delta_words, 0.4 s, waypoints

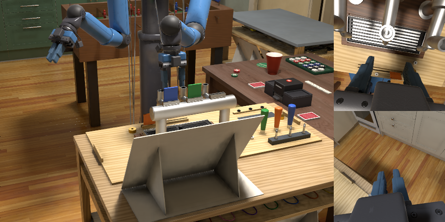R -443 536 1684, -33 64 -69, -90 0 44, 16. L 30 608 1592, 6 99 -14, -93 0 -38, 58. Base. Camera 838, 0 41 91, 100 -1 0

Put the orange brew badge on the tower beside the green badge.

R down 1 near 1 L left 77 down 109 away 72 tipaway 7 tipleft 3 B500500500
